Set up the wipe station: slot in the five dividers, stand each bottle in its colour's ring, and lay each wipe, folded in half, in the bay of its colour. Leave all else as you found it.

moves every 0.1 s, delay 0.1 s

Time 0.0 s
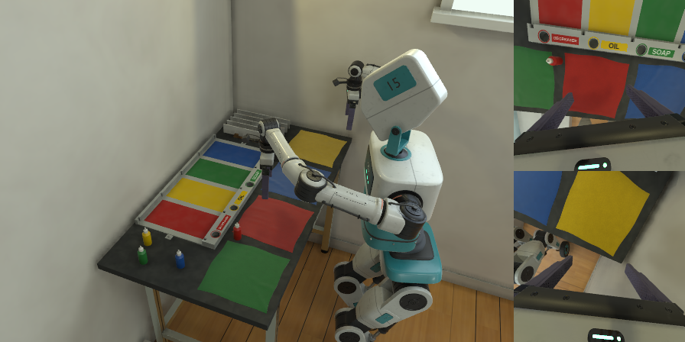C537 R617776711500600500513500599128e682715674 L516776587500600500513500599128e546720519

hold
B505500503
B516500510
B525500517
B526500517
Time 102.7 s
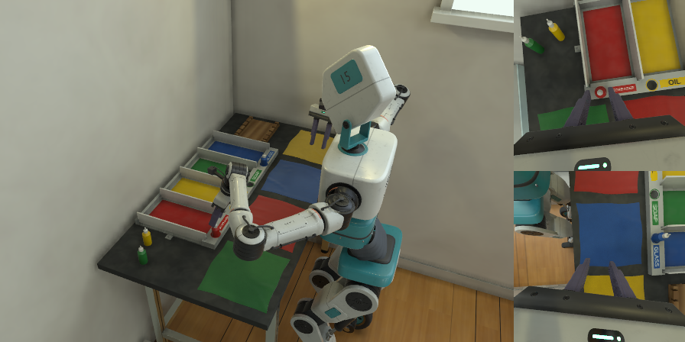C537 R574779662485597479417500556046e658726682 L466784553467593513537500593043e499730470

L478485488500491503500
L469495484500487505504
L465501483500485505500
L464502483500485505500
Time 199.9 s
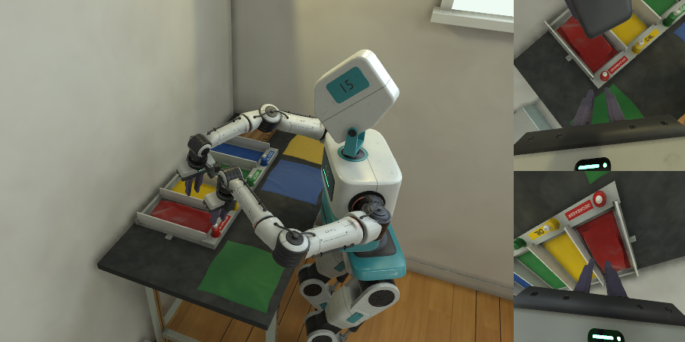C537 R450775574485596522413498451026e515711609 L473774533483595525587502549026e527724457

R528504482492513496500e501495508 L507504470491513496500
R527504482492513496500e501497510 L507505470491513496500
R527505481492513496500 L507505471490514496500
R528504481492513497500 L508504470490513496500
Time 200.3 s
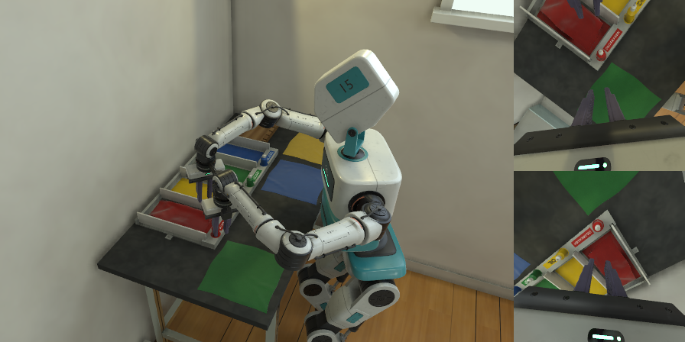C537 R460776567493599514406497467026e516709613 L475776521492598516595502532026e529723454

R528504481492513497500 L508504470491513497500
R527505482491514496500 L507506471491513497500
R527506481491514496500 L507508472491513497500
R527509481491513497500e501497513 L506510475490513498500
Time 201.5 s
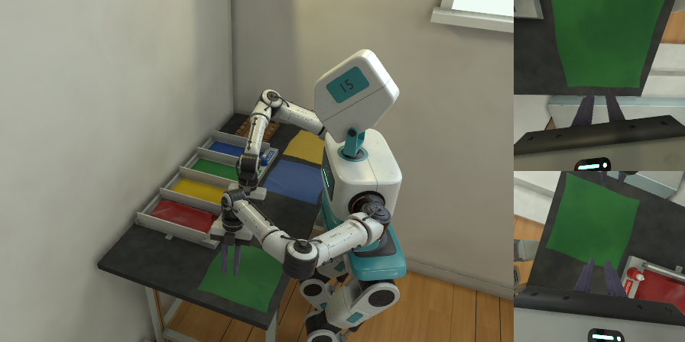C537 R497794540491596475404498526026e517707627 L484793491491596473596501473026e533726448

R520528485492509500500 L505528486491508501500
R515530488493506501500 L504530491494506501500
R511529492495504501500 L503529494496504501500
R507521495497502501500 L502521496497502501500
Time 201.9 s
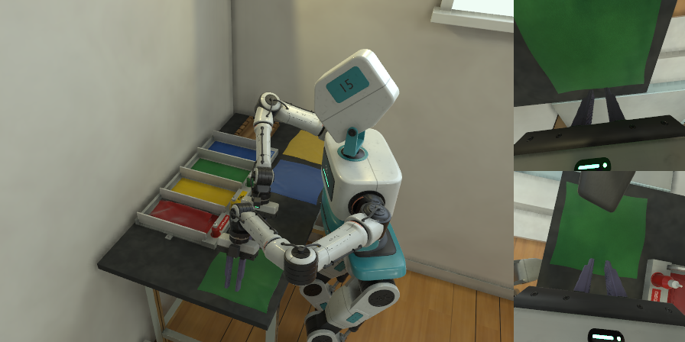C537 R505808534487593466407500537026e516709624 L486807486486592463593499463026e533731447

R503513497498501501500 L501513499498501501500
R501506499499501500500 L501506500
hold
hold
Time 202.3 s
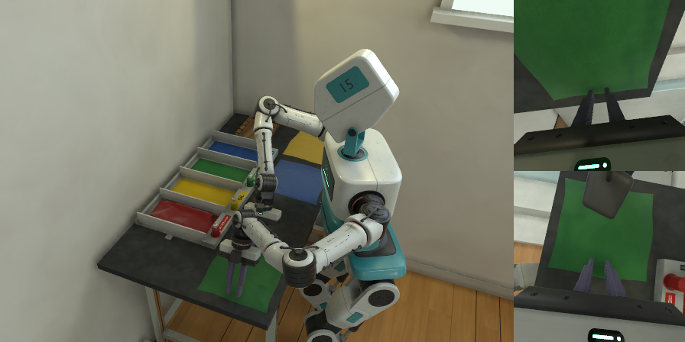C537 R505810533486593465407500538026e515711623 L486810486485591462593500463026e532732448

R500501501e501497499 L499501500
R499503501 L499503500
R499504500 L499504500
R499503500 L499504500
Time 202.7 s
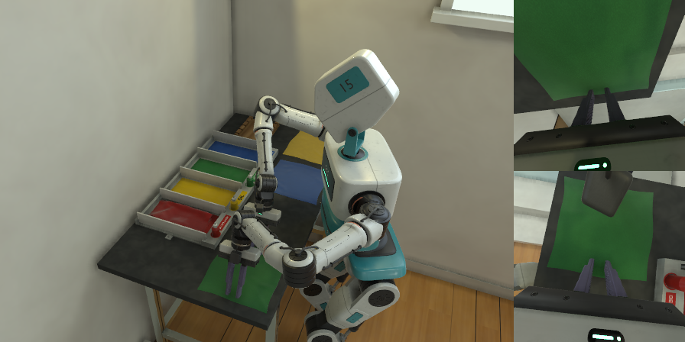C537 R505811534486593465407500538026e515711622 L486811486485592462593500463026e532733448

R499502500 L499503501
R500502500 L500502501
L500502500
R500501500
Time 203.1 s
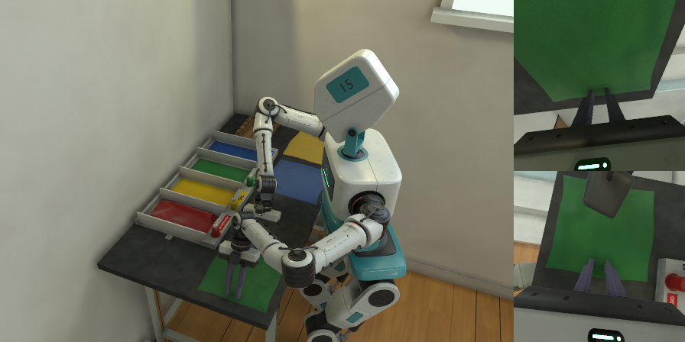C537 R505812534486593465407500538026e515711622 L485812486485592463593500463026e532733448

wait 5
R500501500 L500501500
R500502500500500500490 L500502500500500500490
R500502500500500500490 L500502500500501500490
R500502500500500500490 L500502500500501500490
R500502500500500500492
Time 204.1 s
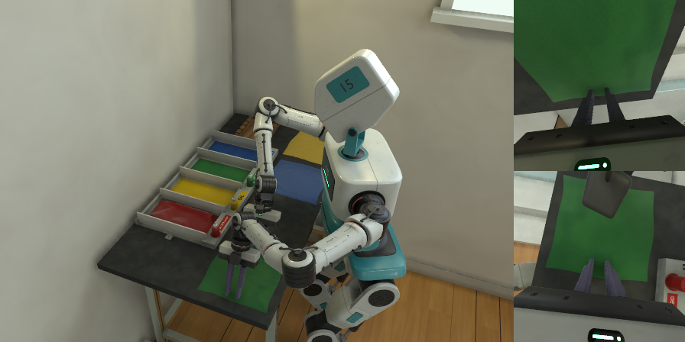C537 R505812534486593465407500538016e515712622 L485812486484591463593500462018e532733448

R500502500500500500492 L500502500500500500491
L500502500500500500492
R500502501501500500495
L500502500500500499495
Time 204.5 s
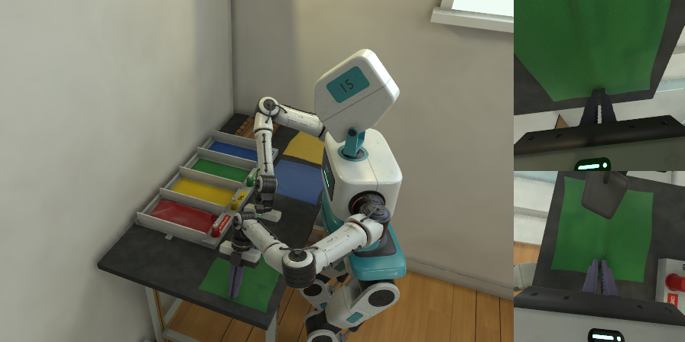C537 R505812534486592465407500538003e515711622 L485812486484591462593500462007e532734448

hold
hold
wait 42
L500499500
L500497499500500500532
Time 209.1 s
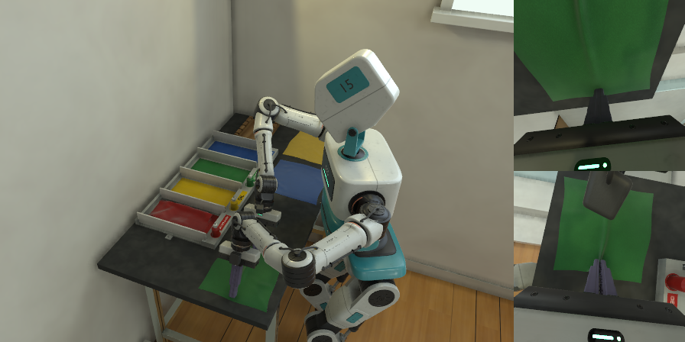C537 R505812534486593465407500538003e515711622 L485811486485591462593500462000e532733448

L499497499
L499498499
L499499498
L499500498
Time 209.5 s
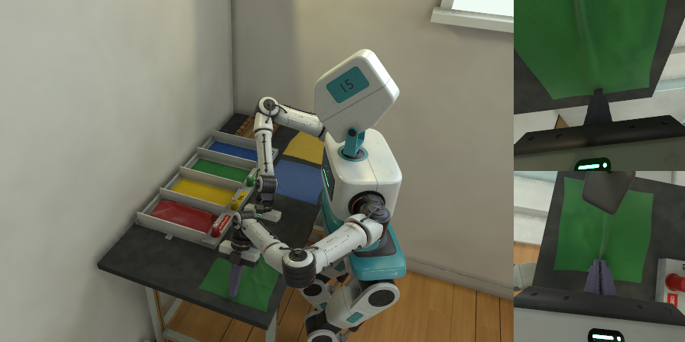C537 R505812534486593465407500538003e515711622 L485811486485591462593500462019e532733448

L499501499
L500502499
L500503500
L500504500
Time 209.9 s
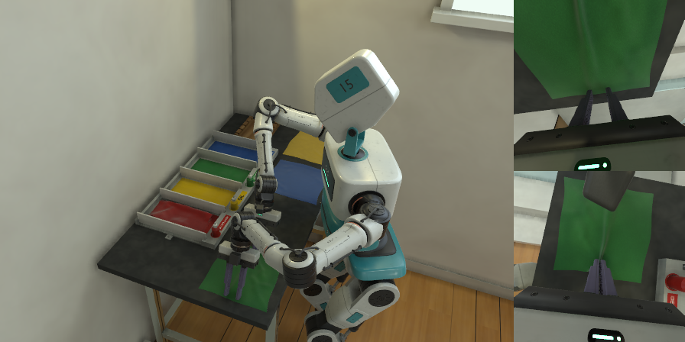C537 R505812534486593465407500538003e515711622 L485811485485591462593500462032e532733448

L500504500
L500503500
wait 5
L500503500500500500490
L500503500500500500490
L500503500500500500490
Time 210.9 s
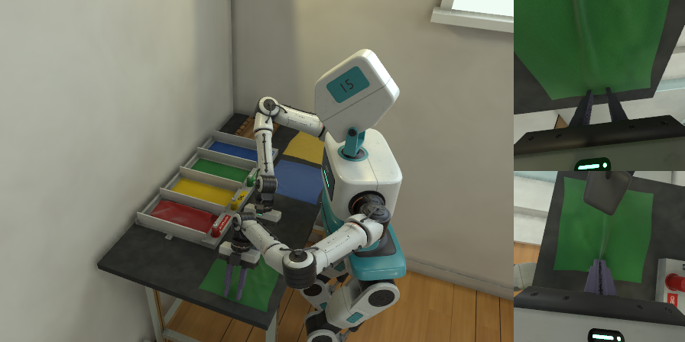C537 R505812534485593465407500538003e515711622 L485812485484591462593500462032e532734448

hold
L500503500500500499490
L500503500501500499490
L500503500501500500490
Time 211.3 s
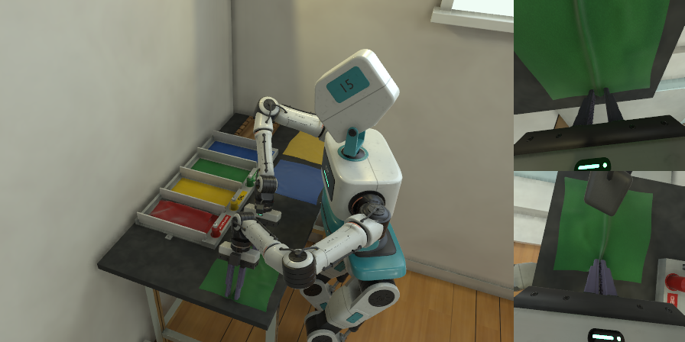C537 R505812534486593465407500538003e515711622 L485812486485591462593500462022e532734448

L500503500500500500500
L500503500500500499492
L500503499500500499494
L501503499
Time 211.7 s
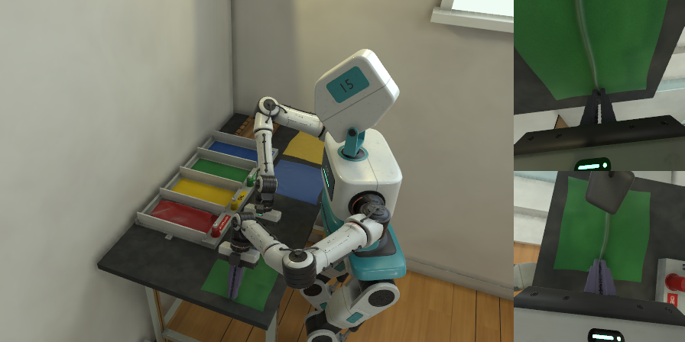C537 R505812534486593465407500538003e515711622 L485812486485592463593500462005e532734448

L501503499500500500495
hold
hold
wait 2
R499498500 L501499499
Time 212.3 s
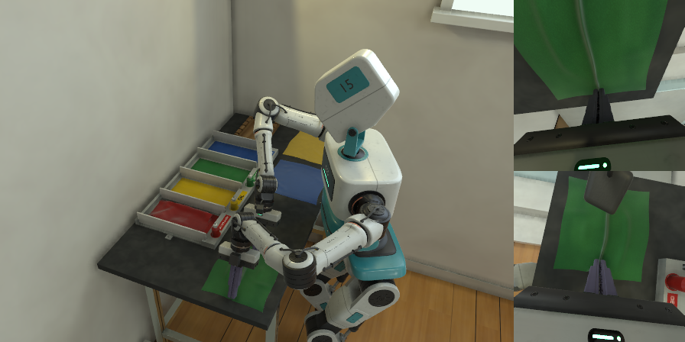C537 R505812534486593465407500538003e515711622 L485812486484591463593500462002e532734447

R500492500 L501493499
R500481500 L499481500e501488500
R500472500500501500500 L499471501500501500500
R500469499 L499467500
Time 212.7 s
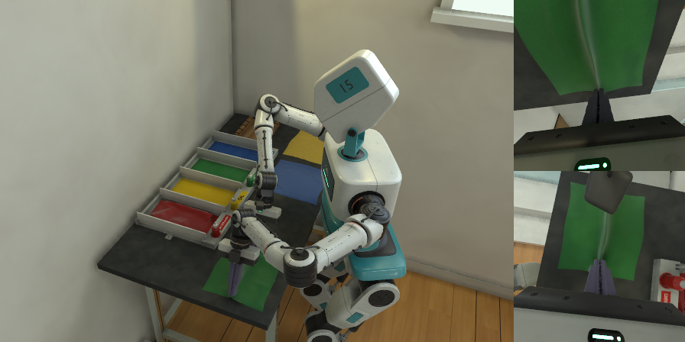C537 R505802534485593465408500539003e517708624 L485802486484592463592500461002e533730447

R500469498500501500500e507484505 L498468499499501500500
R500469497499502500500e508483504 L496469499499502500500
R500469497499503500500 L495469500499503500500
R499469497500503500500 L494469499499503500500
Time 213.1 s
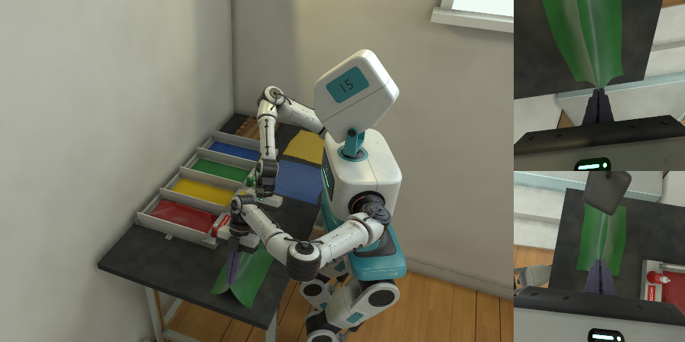C537 R505788532484592465409500542003e520701626 L483788485483591462591500458002e534724447

R498469496499503500500 L494469498499503500500
R497470494499504500500 L491469498499504501500
R495471492499505501500e507487495 L487471498499505501500
R493475489499507501500e507486490 L482475496499507501500
